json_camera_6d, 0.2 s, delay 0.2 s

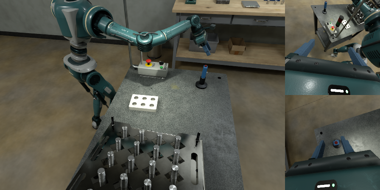R 403 -269 1076, 58 70 41, -31 66 -69, 52. L -198 -801 1361, 44 89 -9, -80 35 -50, 110. Base. Camera 827, -5 -73 -68
{"right": {"position": [0.403, -0.269, 1.076], "rotation": [0.754, -0.269, -0.599, -0.310, 0.658, -0.686], "gripper": 0.052}, "left": {"position": [-0.198, -0.801, 1.361], "rotation": [0.412, -0.288, -0.864, -0.795, 0.349, -0.496], "gripper": 0.110}, "base": [0.000, 0.000, 0.000]}

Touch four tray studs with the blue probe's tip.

{"right": {"position": [0.402, -0.270, 1.073], "rotation": [0.747, -0.256, -0.613, -0.334, 0.653, -0.679], "gripper": 0.052}, "left": {"position": [-0.198, -0.801, 1.361], "rotation": [0.412, -0.288, -0.864, -0.795, 0.349, -0.495], "gripper": 0.110}, "base": [0.000, 0.000, 0.000]}
